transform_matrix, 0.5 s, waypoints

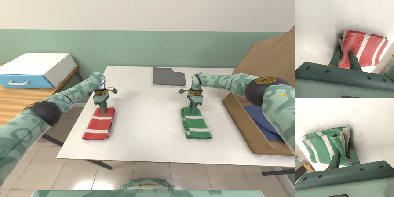R 523 -291 20, -38 -1 -92, 92 -1 -38, 28. L 524 285 21, -39 1 -92, -92 1 39, 28. Base. Head 0 49. Camera 154 0 565, 66 0 -75, 0 -100 0
right matrix: 0.004 0.925 -0.380 0.523 1.000 -0.008 -0.010 -0.291 -0.013 -0.380 -0.925 0.020; gripper: 0.028
left matrix: -0.014 -0.922 -0.387 0.524 -1.000 0.012 0.007 0.285 -0.001 0.387 -0.922 0.021; gripper: 0.028
base: 0.000 0.000 0.000
head: -0.001 0.851

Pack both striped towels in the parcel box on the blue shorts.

right matrix: 0.003 0.891 -0.454 0.519 1.000 -0.009 -0.010 -0.292 -0.013 -0.454 -0.891 0.020; gripper: 0.013
left matrix: -0.012 -0.887 -0.461 0.519 -1.000 0.011 0.007 0.286 -0.001 0.461 -0.887 0.020; gripper: 0.012
